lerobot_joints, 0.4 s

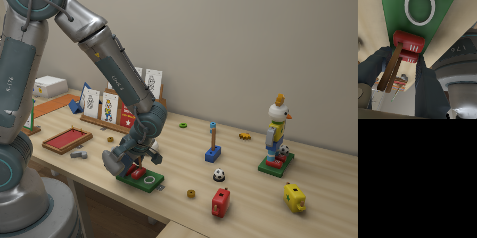R joints 7 19 134 28 54 -156, 323 60 798, -33 42 -85, -79 -61 1, 57. Torso joints 28. Camera 258 -709 1329, 29 86 -43, 94 -33 -3
{"j1.pos": 6.7, "j2.pos": 19.1, "j3.pos": 133.9, "j4.pos": 27.6, "j5.pos": 54.2, "j6.pos": -155.9, "grip.pos": 63, "t1.pos": 28.4}

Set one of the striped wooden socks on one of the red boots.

{"j1.pos": 7.6, "j2.pos": 8.5, "j3.pos": 130.1, "j4.pos": 22.8, "j5.pos": 59.2, "j6.pos": -144.8, "grip.pos": 58, "t1.pos": 28.5}
